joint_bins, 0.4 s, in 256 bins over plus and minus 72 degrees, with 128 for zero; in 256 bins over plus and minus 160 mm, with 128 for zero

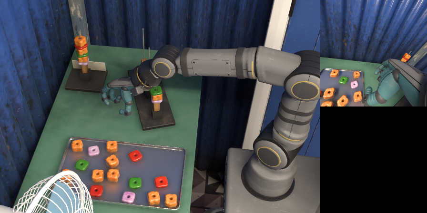R joints 30 -11 22 114 12 33 25, 491 -11 942, 21 35 -91, 85 -53 -1, 24, tips 13 14 91, 13 64 92, 6 37 62. Torso joints 369. Base. Camera 260 753 1814, 10 -67 -74, -99 -14 0

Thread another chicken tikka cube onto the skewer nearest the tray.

174 134 187 142 61 115 225 76 128 128 128 128 128 128 128 128 128 128 128 128 128
